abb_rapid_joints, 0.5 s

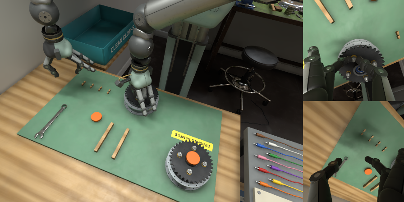R joints 115 64 -127 110 -74 6 3, 466 -390 145, -1 0 -100, -64 77 0, 58, tips 0 -39 145, 23 103 129, 0 37 146, -23 101 131. L joints 108 -10 -122 95 -54 14 -111, 429 -95 100, 0 0 -100, -59 -81 0, 8, tips 0 15 144, 23 -90 139, 0 -11 145, -23 -87 141. Torso joints 762. Base. Camera 869 66 626, -64 -15 -76, -34 94 10
T_ROB_R: MoveAbsJ [115.3,64.2,-126.8,109.8,-73.6,5.6,3.0], vmax, fine, tool0;
T_ROB_R: g_MoveTo 58.0;
T_ROB_R: Set_thumb [0.0,-38.8,145.1];
T_ROB_R: Set_index [23.0,102.8,128.9];
T_ROB_R: Set_middle [0.0,36.8,146.4];
T_ROB_R: Set_ring [-23.0,101.0,130.7];
T_ROB_L: MoveAbsJ [107.8,-10.1,-121.9,95.4,-53.6,14.0,-110.9], vmax, fine, tool0;
T_ROB_L: g_MoveTo 8.4;
T_ROB_L: Set_thumb [0.0,14.8,144.1];
T_ROB_L: Set_index [23.0,-89.9,139.4];
T_ROB_L: Set_middle [0.0,-11.3,145.4];
T_ROB_L: Set_ring [-23.0,-86.9,141.4];
Set_torso [761.6];
Set_base [0.0,0.0,0.0];

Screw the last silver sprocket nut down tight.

T_ROB_R: MoveAbsJ [115.3,64.2,-126.8,109.9,-73.6,5.5,3.1], vmax, fine, tool0;
T_ROB_R: g_MoveTo 58.1;
T_ROB_R: Set_thumb [0.0,-38.4,145.1];
T_ROB_R: Set_index [23.0,102.9,128.6];
T_ROB_R: Set_middle [0.0,37.2,146.4];
T_ROB_R: Set_ring [-23.0,102.7,129.1];
T_ROB_L: MoveAbsJ [108.3,-9.9,-121.8,95.7,-53.6,14.5,-129.9], vmax, fine, tool0;
T_ROB_L: g_MoveTo 10.2;
T_ROB_L: Set_thumb [0.0,16.2,144.4];
T_ROB_L: Set_index [23.0,-89.6,139.8];
T_ROB_L: Set_middle [0.0,-12.2,145.4];
T_ROB_L: Set_ring [-23.0,-87.7,141.6];
